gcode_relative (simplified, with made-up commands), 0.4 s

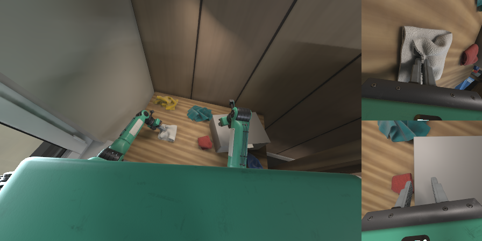R 534 -252 1030, 33 7 -94, 30 -95 4, 40. L 567 166 836, -8 -63 -77, -10 -76 64, 5. Base. Head 3 58. Camera 124 4 1702, 53 3 -85, 5 -100 0

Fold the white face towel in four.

T2 G91 G1 X-0.1 Y0.9 Z-1.7 A0.0 B0.0 C0.0 S0.0
